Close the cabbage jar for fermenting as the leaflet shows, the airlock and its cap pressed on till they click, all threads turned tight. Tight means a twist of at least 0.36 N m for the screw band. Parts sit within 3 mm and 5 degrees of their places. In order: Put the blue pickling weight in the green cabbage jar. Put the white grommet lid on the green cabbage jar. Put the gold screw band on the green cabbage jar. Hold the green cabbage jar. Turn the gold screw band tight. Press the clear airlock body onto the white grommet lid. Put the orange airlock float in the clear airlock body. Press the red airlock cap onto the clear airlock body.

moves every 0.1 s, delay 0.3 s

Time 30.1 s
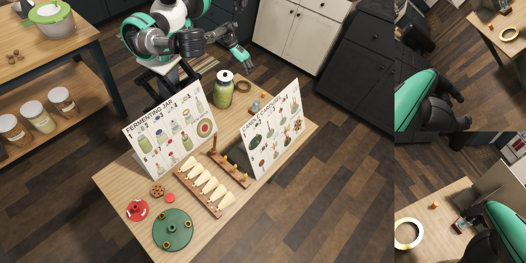C556 R553715502498600499591501459096t515489623i521603625m504606625r487604622l472603603e494634442 L557694611499600500433499574012t515472625i515434626m506457574r490460566l479461559e475692634

R517556520500491499500e508571508
R511547513500494499500e501562505
R506535507500496499500e497543504
R502519503e497523501
hold
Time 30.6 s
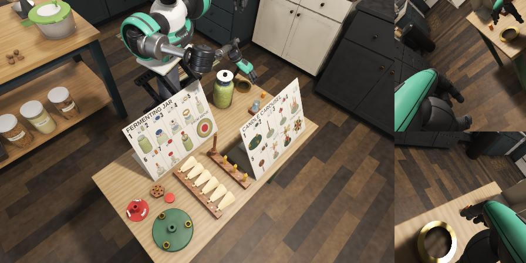C556 R562741513498600499596502472096t515488623i521605625m504606625r487606622l472602603e501656449 L557694611499600500433499574012t515472625i515434626m506457574r490460566l479461559e475692634

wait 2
R500500499
Rt500497499i500505498m500502499r500501500
Rt499489495i500513493m500508495r500505498l499504498
Rt498482490i500518490m500516490r500512493l499510493
Rt502481487i500519486m500518488r500519487l499514490
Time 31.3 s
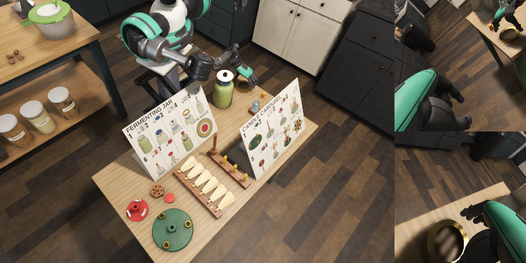C556 R563748514499600500597501474096t515488623i521605624m504606625r487606622l472602603e500667450 L557694611499600500433499574012t515472625i515434626m506457574r490460566l479461559e475692634

Rt501487488i500515487m500511491r500514489l498518483
Rt502493493i500508491m500509493
Rt499497496m500505495r500506494
Rr500505496l499505494
R500501500t499502502i500496503m500496503r500498503l501496504
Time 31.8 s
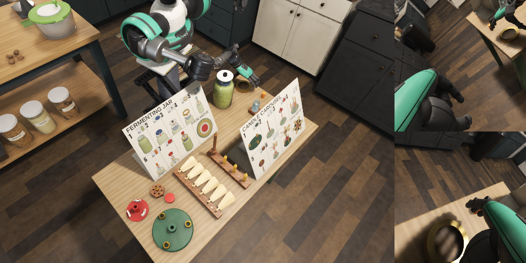C556 R563748514499600500596501474096t516465609i521627610m504626612r487625609l471618591e500667450 L557694611499600500433499574012t515472625i515434626m506457574r490460566l479461559e475692634

R501506500t500508507i500490508m500490509r500490509l501490509e497510499
R501512500501499500500t500512510i500487510m500489510r500488510l501488511e495519498
R500516500t500511508i500488509m500488509r500487509l500495504e493525498
R500516500t500508505i500487508m500487508r500488507l500495503e493524500
R500513500t500505503i500494504m500494504r500494504e495517501
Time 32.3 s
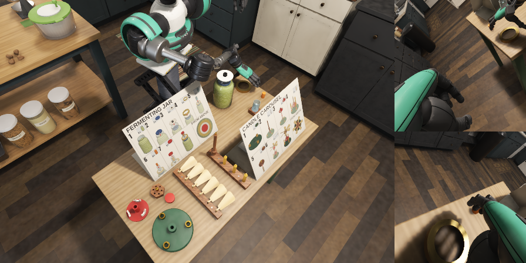C556 R563750514499600500596501474096t515469611i521623613m504623615r487623612l472613596e499671450 L557694611499600500433499574012t515472625i515434626m506457574r490460566l479461559e475692634

R500508500t500505502i500493504m500493503r500493503l500497502
R500504500t500506503i500491504m500491502r500490502l499496502
Rt500508504i500486503m500487502r500487501l499495503
Rt500509505i500488502m500490501r500489500l500495502
Rt500511503i500496500r500495500l500497502
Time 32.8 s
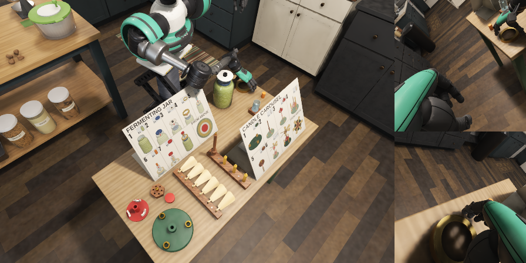C556 R563756514499600500597501475096t515481619i521609623m504609624r487608621l473603603e497678450 L557694611499600500433499574012t515472625i515434626m506457574r490460566l479461559e475692634

Rt500511502i500498500m500495500r500497500
Rt500508502i500497500m500498500r500496500l500497502
Rt501520503i500486501m500494500
Rt501533503i499479501m500490500
Rt501538502i499477501m500489500
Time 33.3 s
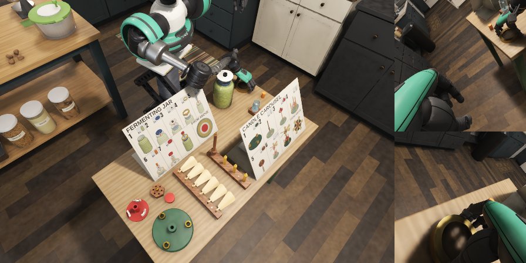C556 R563756514499600501597501475089t515493624i521597625m504597625r487595621l472596607e497678450 L557694611499600500433499574012t515472625i515434626m506457574r490460566l479461559e475692634

R499498500t501538500i499475500m500487499r500499500l499500500 L500500498t500502500i500499500
R499490500500499500500t501537500i499474500m500486499r500498500 L499504489497500503500t500507500i500493500
R500480499500498500500t501536500i499473500 L497509477493499506500t500512500i500488500
R499465498500494500500l500501500 L496515462489498509500t500516500i500484500
R496454495500491500500 L494520450486497511500t500517500i500483500
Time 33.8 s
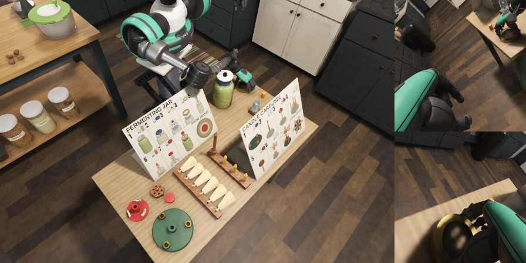C556 R563756514499600500597501475085t515497625i521597625m504596625r487592621l473591608e497678450 L557694611499600500433499574012t515473625i515434626m506457574r490460566l479461559e475692634

R493446491500488500500 L494522444484497513500t500518500i500483500e498507494
R490445488500488500500 L493522442482497514500t500518499i500483499e499507494
R487444485500487500500 L493522441481497515500t500517498i500484497
R485445484500487501500 L493523441480496516500i500490498
R484445482500486501500 L493522441479495517500
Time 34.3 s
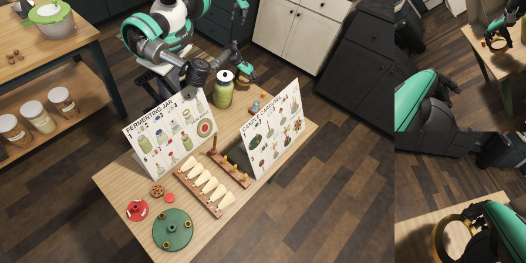C556 R562735511500600500599500488085t514497625i521596625m504596625r487591621l472591609e495664439 L554703588481596478430503571051t515498625i515407626m506456574r490460566l479461559e475696632

R481447480500485501500 L492522441479495518500
R477450478500483501500 L492522440479495517500
R473454476500482501500 L491522440480495516500
R466463472500482501500 L491523440481495515500
R460474469500482501500 L491523439483495514500
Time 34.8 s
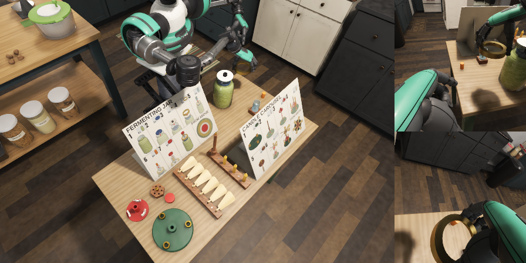C556 R555710503500600500600500509085t514497625i521596625m504596625r487591621l472591608e486652427 L549712560460575448425505565072t515512623i515394624m506456574r490460566l479461559e476701627

R458489469501483501500 L491523438484495513500
R461500472501485501500 L490523439485495513500
R473511480500489501500 L490523440485495512500
R486516490500493501500 L491521442486495511500
R496512497 L493517452489496509500e501512477
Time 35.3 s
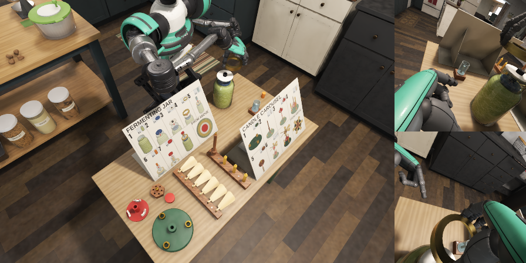C556 R535694488500600500591500541085t514497625i521596625m504596625r487591621l472591608e457647409 L544722525448538424418503558072t515512623i515394624m506456574r490460566l479461559e475714613

R499505499500499501500t501535500i499473500m501486499 L495513465492497507500e505506488
L498508482
L499504493
R500500500
hold
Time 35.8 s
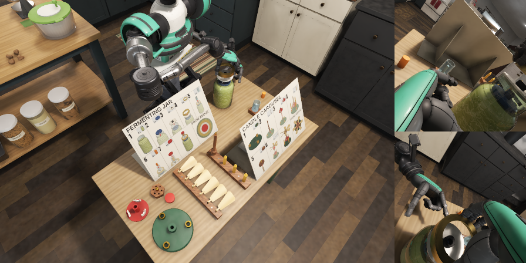C556 R530699484500600500587500549084t514497625i521596625m504596625r487591621l472591608e452650408 L541729502448514416415500553072t515512623i515394624m506456574r490460566l479461559e476720602

hold
hold
L500499501
L500499501
L501500501
hold
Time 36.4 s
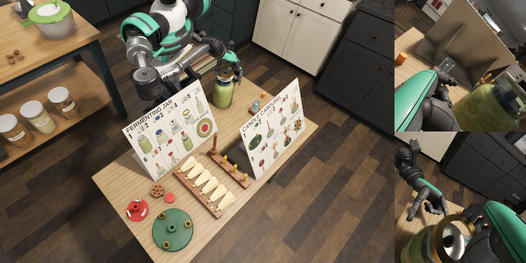C556 R530699484499600500587501549084t514496625i521596625m504596625r487591621l472591608e452650408 L541730500449513415415500552072t515512623i515394624m506456574r490460566l479461559e476720601

Rt502534501i499473500
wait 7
Rt501533501m501487500
hold
hold
hold
